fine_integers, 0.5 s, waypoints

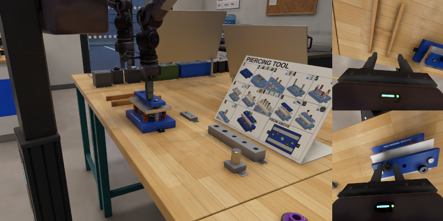R 292 -65 133, 0 0 -100, 34 94 0, 31. L 369 272 190, 1 0 -100, 1 -100 0, 60. Base. Camera -219 -888 403, 55 77 -33, 81 -58 -1
29202,-6493,13344,5498,30923,17,3127,36893,27159,19019,31398,106,86,5994,0,0,0

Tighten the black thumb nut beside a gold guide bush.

29159,-6478,13384,5733,30892,-35,973,36903,27140,19017,31399,104,86,5994,-10,2,1
